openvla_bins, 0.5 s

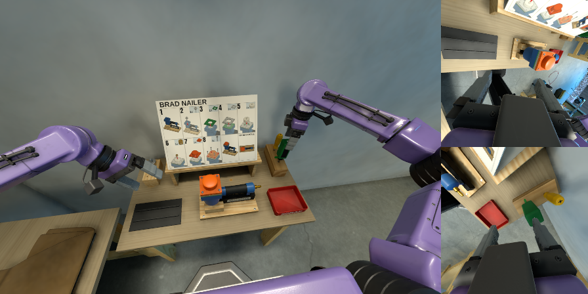R 293 -28 627, 0 70 72, 29 -69 67, 75. L -238 106 473, 49 55 67, 86 -43 -28, 94. Base. Camera 1470, 0 -69 -72

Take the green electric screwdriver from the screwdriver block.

143 115 156 128 98 97 203 128 128 128 128 128 128 255 128 128 128
